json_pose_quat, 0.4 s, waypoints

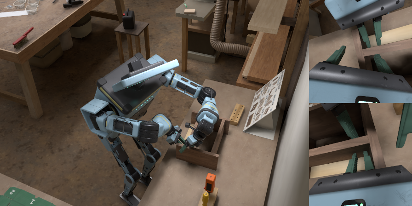R 417 52 868, 65 21 -73, 30 -95 -1, 20. L 455 22 900, -37 -27 -89, 14 93 -34, 86. Base. Camera 1088 -920 2312, -50 54 -68, 77 64 -5
{"right": {"position": [0.417, 0.052, 0.868], "rotation": [0.062, -0.920, -0.140, -0.360], "gripper": 0.020}, "left": {"position": [0.455, 0.022, 0.900], "rotation": [0.176, -0.101, -0.966, 0.157], "gripper": 0.086}, "base": [0.000, 0.000, 0.000]}

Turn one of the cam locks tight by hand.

{"right": {"position": [0.437, 0.055, 0.872], "rotation": [0.065, -0.913, -0.129, -0.381]}, "left": {"position": [0.437, 0.015, 0.897], "rotation": [0.206, -0.081, -0.961, 0.168], "gripper": 0.084}, "base": [0.000, -0.001, -0.001]}
